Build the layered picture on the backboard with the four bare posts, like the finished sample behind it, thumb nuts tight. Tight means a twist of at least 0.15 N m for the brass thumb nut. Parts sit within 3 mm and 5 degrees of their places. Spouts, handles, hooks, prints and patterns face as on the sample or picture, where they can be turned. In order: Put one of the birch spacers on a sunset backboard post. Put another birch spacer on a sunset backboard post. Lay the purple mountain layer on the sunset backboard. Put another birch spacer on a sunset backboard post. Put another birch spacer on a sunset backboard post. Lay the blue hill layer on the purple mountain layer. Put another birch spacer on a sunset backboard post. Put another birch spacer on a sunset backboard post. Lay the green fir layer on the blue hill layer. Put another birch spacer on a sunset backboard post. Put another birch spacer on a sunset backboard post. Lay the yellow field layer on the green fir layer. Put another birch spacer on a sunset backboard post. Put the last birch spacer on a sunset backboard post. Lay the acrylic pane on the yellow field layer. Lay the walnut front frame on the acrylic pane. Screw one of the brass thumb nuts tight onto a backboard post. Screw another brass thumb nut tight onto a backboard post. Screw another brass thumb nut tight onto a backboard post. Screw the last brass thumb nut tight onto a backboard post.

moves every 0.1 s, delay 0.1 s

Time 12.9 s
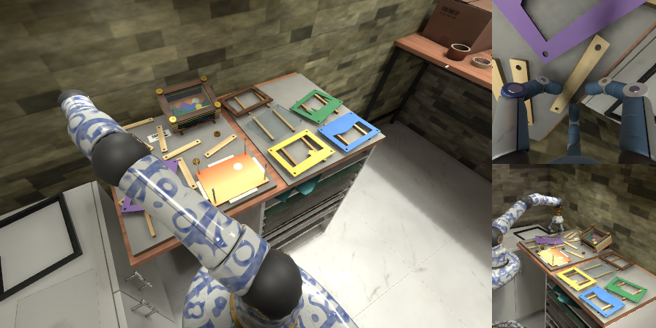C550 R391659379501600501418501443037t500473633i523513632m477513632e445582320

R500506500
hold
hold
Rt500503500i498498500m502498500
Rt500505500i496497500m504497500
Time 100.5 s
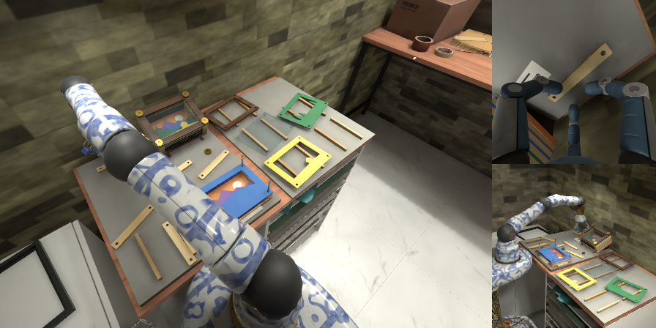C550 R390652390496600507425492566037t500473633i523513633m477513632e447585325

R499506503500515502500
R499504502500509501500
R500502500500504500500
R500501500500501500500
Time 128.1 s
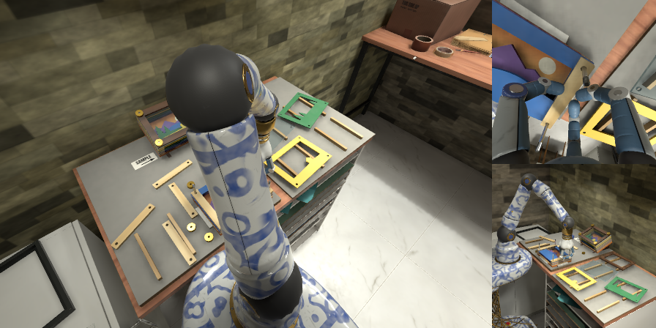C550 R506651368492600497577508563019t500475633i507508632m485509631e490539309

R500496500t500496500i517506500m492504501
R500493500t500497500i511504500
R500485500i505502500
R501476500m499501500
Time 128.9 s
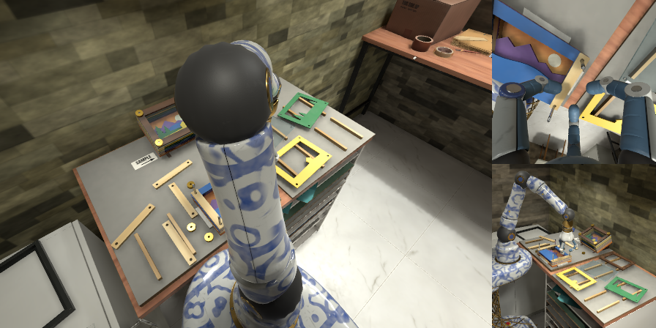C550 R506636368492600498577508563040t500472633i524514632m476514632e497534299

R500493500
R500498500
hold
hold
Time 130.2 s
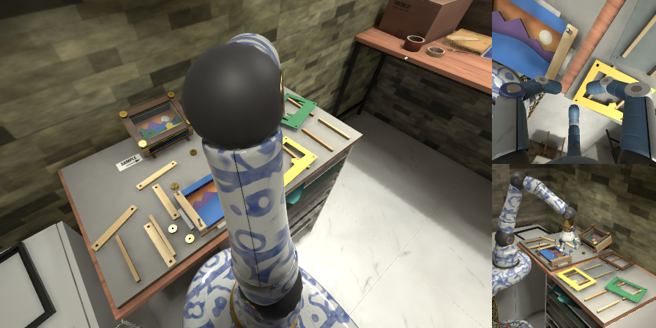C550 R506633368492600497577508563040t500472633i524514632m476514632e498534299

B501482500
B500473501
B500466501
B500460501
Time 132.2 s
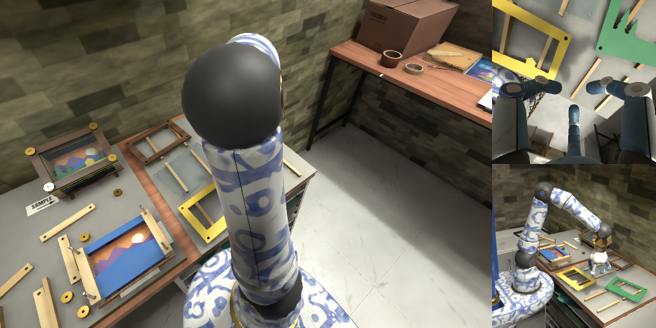C550 R506633368492600497577508563040t500472633i524514632m476514632e498534298

hold
Rt500497502i503502503m497502503
Rt500478509i519511511m481511511
Rt500448508i546526510m454527510
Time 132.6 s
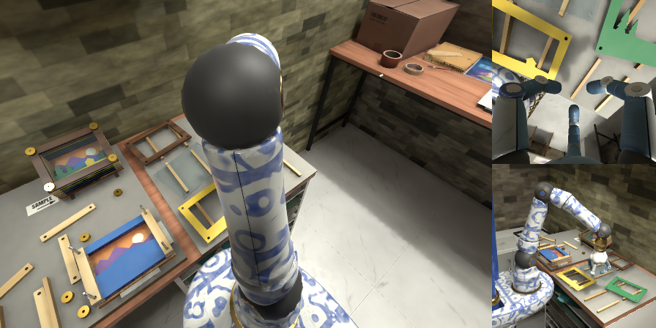C550 R506633368492600497577508563051t500466636i529517637m471517636e498534298

Rt500434496i562536496m438536496
Rt500443486i553531485m447531485
Rt500467486
Rt500485491
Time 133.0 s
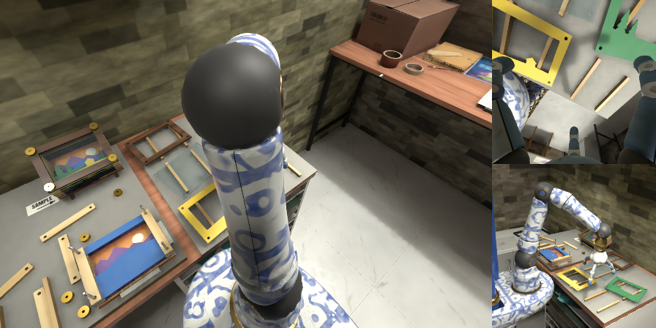C550 R506633368492600497577508563142t500396630i591553632m409553632e498534298

hold
hold
R500501503500495500500t500505504i495497504m505497504
R499502506501488500500m505497503
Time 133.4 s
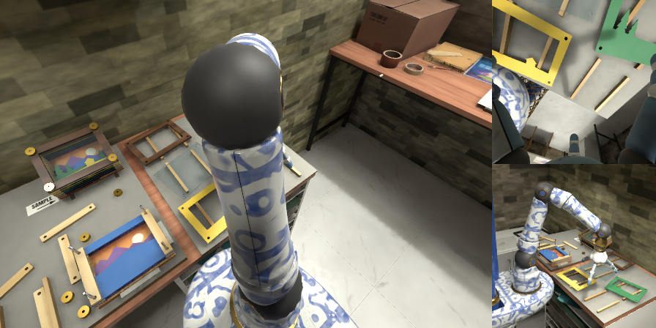C550 R506633369492600497575508565142t500392628i594554630m407554630e497534299

R498504511502479500500m505497503
R498506514503472500500t500505505i496497503m504497503
R498507517503468500500t500505504i496498502
R498507517503466500500t500502501i500499500m501499501
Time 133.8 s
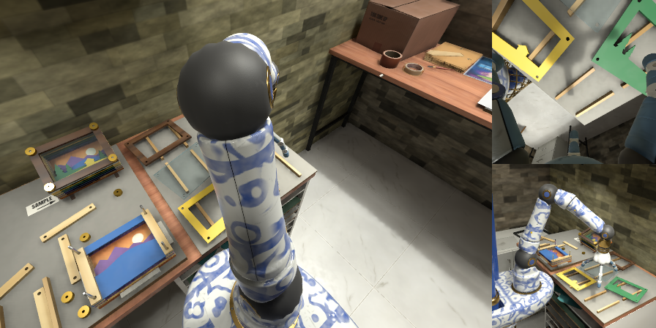C550 R505636375493600497544505590142t500398634i588551634m413550635e495536305

R498508517503465500500t500504502i497498502m506497504
R497508517503464500500t500501501i499499501m501500500
R497507518503465500500t500502501i497498502m502499501
R498507518502465500500t500505503i492496504m506497503
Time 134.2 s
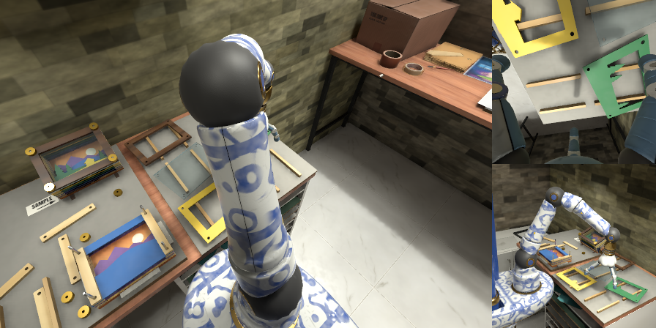C550 R504639382494600498490502599142t500401635i586549635m416549636e494539313

R498507518502465499500t500500501i499500500m498501499
R497507518503465500500t500499500i502501499
R497507517503464500500
R498507517502464500500t500499499i502501499
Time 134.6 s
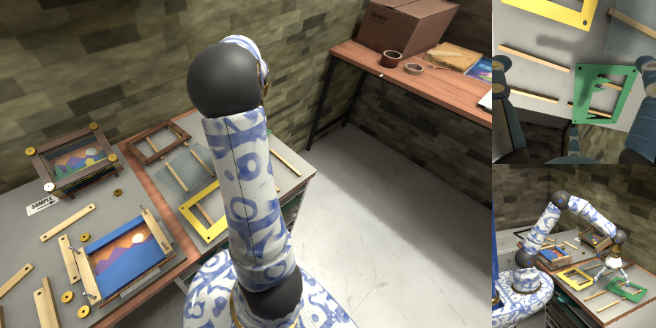C550 R503643390496600498439499580142t500401636i585549636m414550636e494543320

R498507518502465500500
R498508518502465500500
R497507517502465499500
R497507517502465499500e500510513
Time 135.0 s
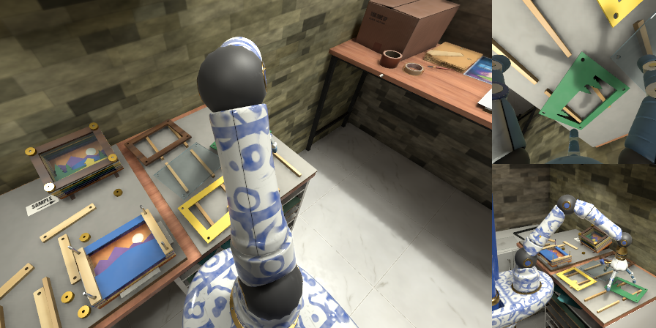C550 R502646398498600498407499536142t500401635i586549636m414550635e496547327

R497507517502465500500
R497507518502465500500
R499508518502465499500
R498508517501465499500
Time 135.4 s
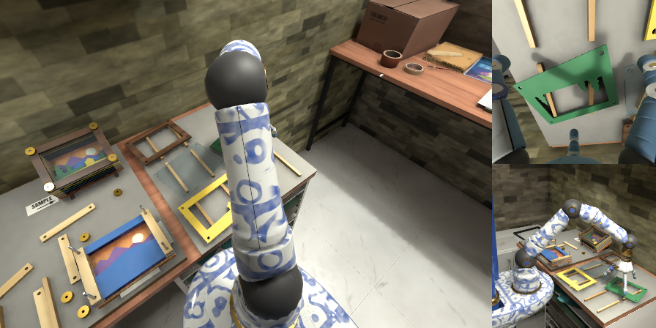C550 R501649406499600499402499482142t500401635i586549636m414550635e498552333

R497507517501465500500
R497507518501465500500
R498508517501466499500
R498508515501469499500
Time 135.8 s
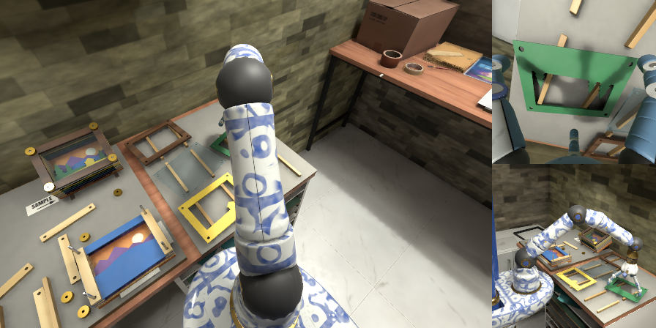C550 R499653414500600499425499434142t500401635i586549636m414550635e500558340

R498506511501477500500
R499504508501485500500
R499501504501493500500
R500500501
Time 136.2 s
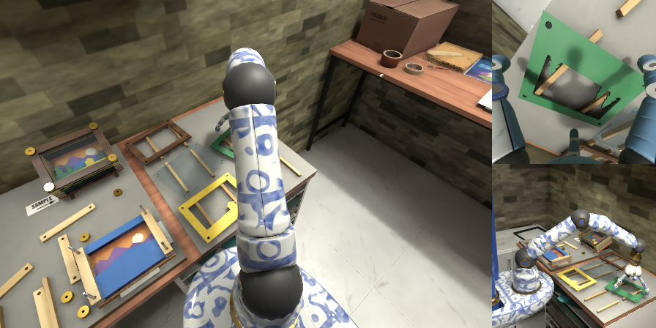C550 R499655418501600500444500417142t500401635i586549636m414550635e502561343

R501500499500500500500
hold
R500500500
R500503500
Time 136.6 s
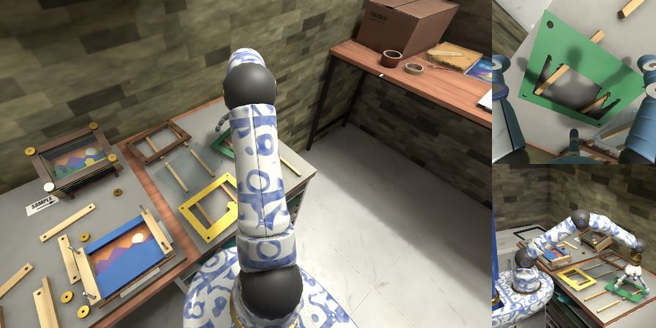C550 R499655418501600500444500417142t500401635i586549636m414550635e502561343

R500508500
R500512499
R501513499
R501510500
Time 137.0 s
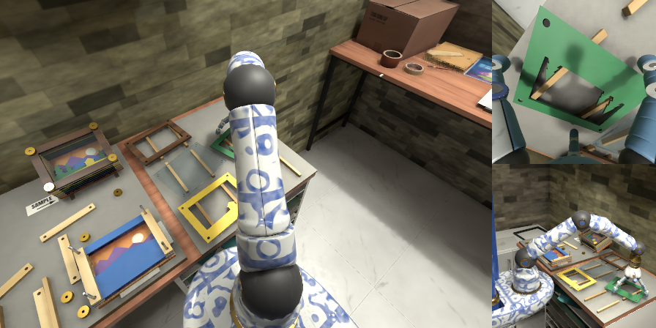C550 R499660418501600500444500417142t500401635i586549636m414550635e502562344

R500507500
hold
Rm501499501
Rm502498502
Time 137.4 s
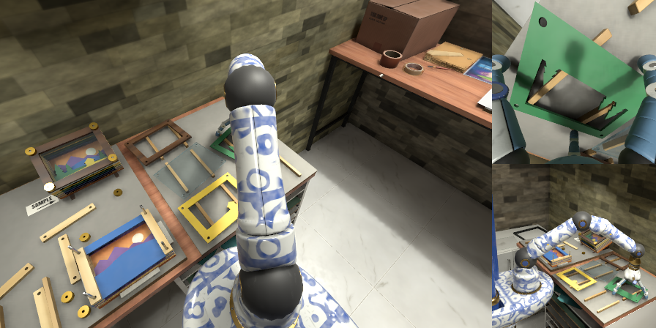C550 R499661418500600500444500417142t500401635i586549636m413551634e502563344

Rt500506504i495497504m500500499
Rt500511508i490494508m499500500
Rt500511508i490494508
Rt500498498i499500500m503498502
Rt500498497i498499500m508495505
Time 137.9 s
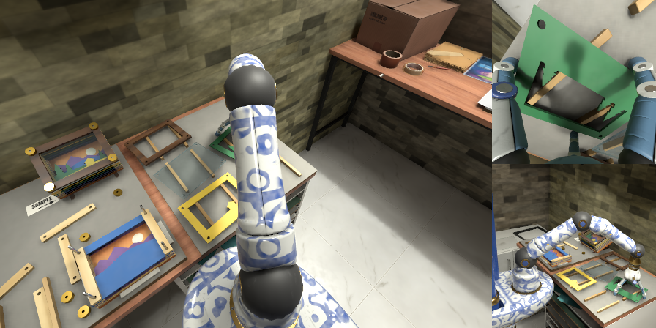C550 R499661417500600500444500417142t500410642i578545642m412551634e502563344

Rt500498497i499499499m508495505
R501499500t500503502i496498502m509494506
R501497500
R502493500i497499502
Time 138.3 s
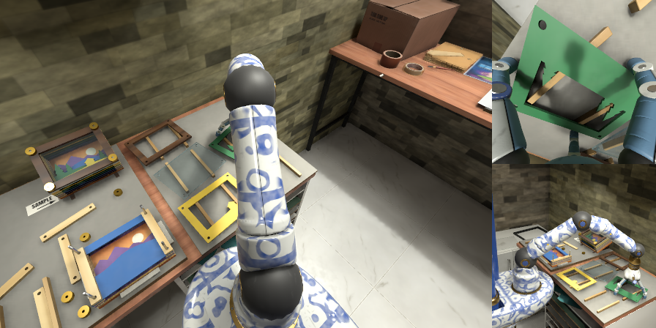C550 R499661417500600500444500417142t500409641i577544642m414550635e502563344

R502488500
R501486500t500502501i495498502m509496505e497495496
R500488500t500503501i494498503m510495506
R499492500
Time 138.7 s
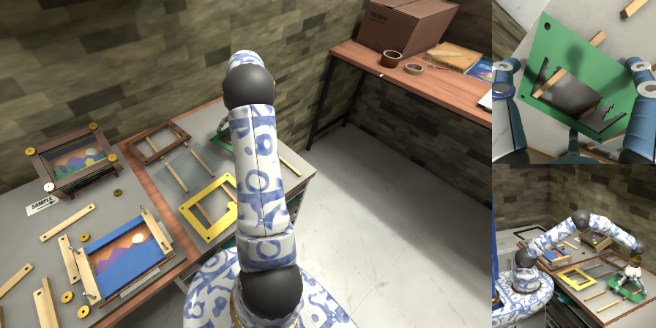C550 R499656418501600500444500417142t500411642i577542642m416547637e501561343

hold
hold
hold
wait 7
R501501499
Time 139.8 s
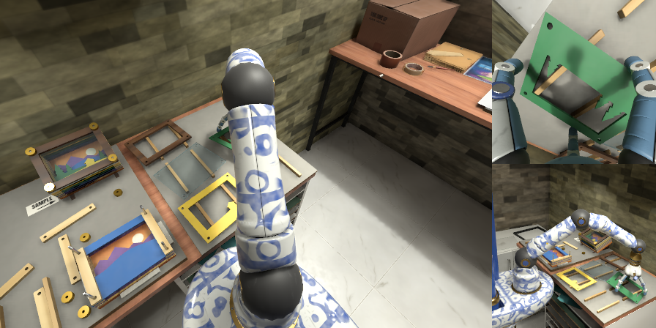C550 R499655418501600500444500417142t500413642i577541643m417546638e501561343

R501503499
R500506500
R500508500i494500502
R500509500
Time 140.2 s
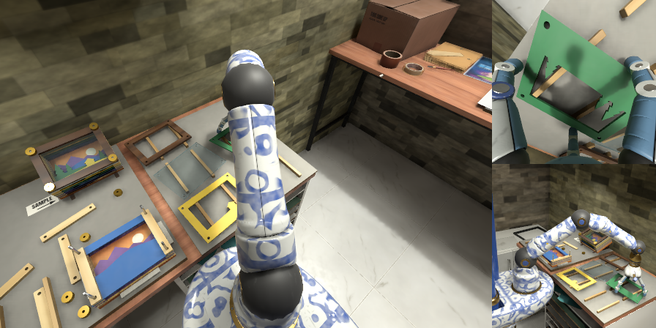C550 R499658417501600499444500417142t500413642i577541643m417546638e501562343

R500509500
R500507500
R500506499
Rt500498499i497502500m506499503
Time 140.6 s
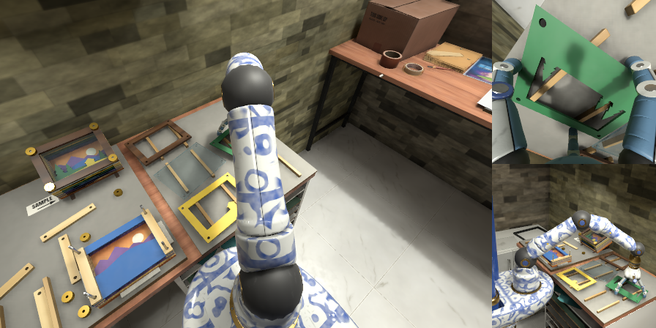C550 R499660418501600500444501417142t500411641i577541642m416546638e501563344

Rt500493496i504506496m501502499
Rt500490494i509508493m497504497
Rt500491494i510508492m497504497
R500502500500500500500i507505495
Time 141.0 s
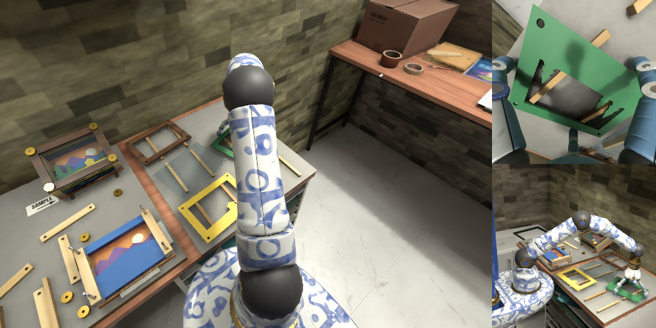C550 R499661418500600500444500417142t500402636i584548637m415548636e501563344

Rt500498499i503502498m498504498
Rm498503498
R499500499
R500497499
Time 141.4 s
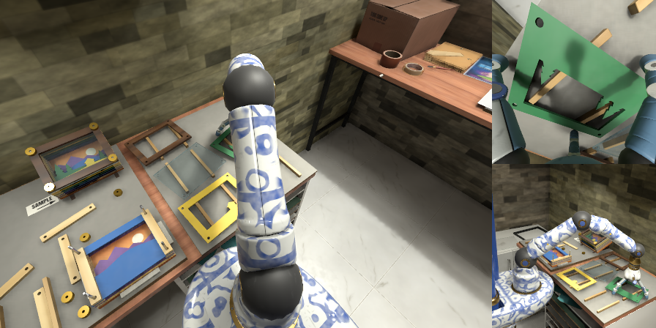C550 R499661417500600500444500417142t500400635i587550635m413551634e502563344

R500494500m500499500
R500490500
R500487500
R500489500
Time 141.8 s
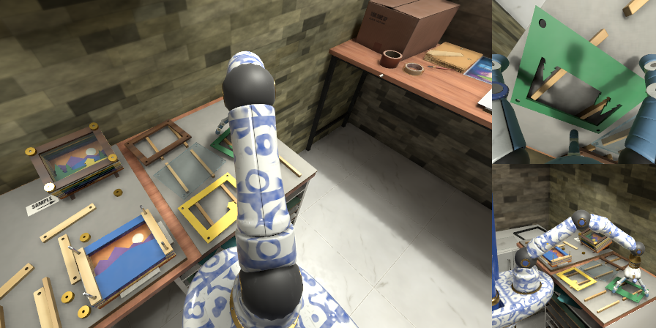C550 R499657417500600500444500417142t500400635i587550635m413550634e502561343

R500492500
R500496500
hold
hold
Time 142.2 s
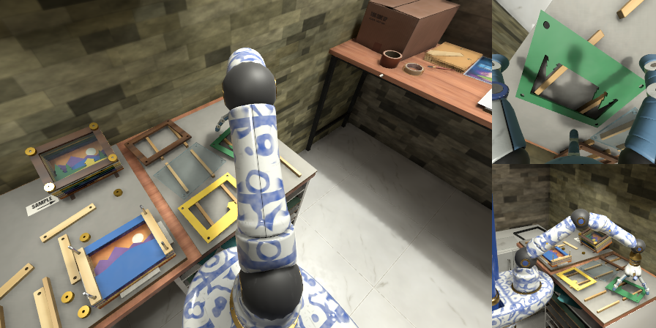C550 R499655417500600500444500417142t500400635i587550635m413550634e502561342

R500503501
R500507503499501500500
R500512503
R500514502
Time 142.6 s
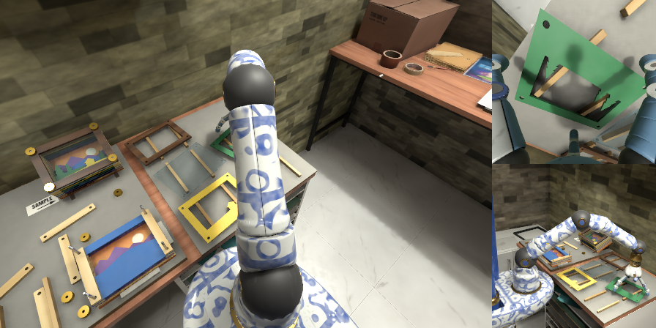C550 R499658418500600499443499418142t500400635i587550635m413550634e502563344

R499511501
R500506501
R500502500
hold
